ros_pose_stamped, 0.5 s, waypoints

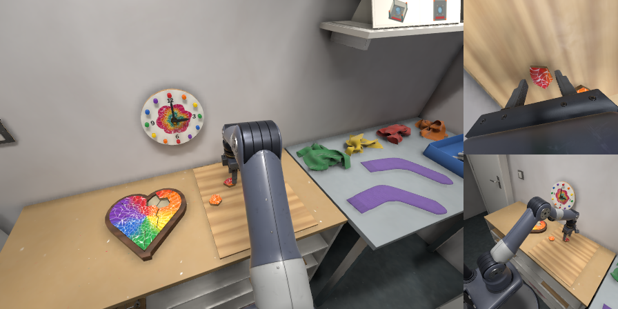R 642 -101 57, -1 0 -100, -99 12 1, 58. Base. Camera 23 124 710, 73 -26 -63, -34 -94 0
pose: {position: {x: 0.6423, y: -0.1005, z: 0.0574}, orientation: {x: 0.662, y: -0.749, z: -0.004, w: 0.004}}
gripper: {position: 0.0582}
base: {forward: 0.0000, left: 0.0000, turn_left: 0.000}

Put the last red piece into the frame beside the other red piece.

pose: {position: {x: 0.6421, y: -0.0981, z: 0.0299}, orientation: {x: 0.667, y: -0.745, z: -0.002, w: 0.003}}
base: {forward: 0.0000, left: -0.0001, turn_left: 0.000}
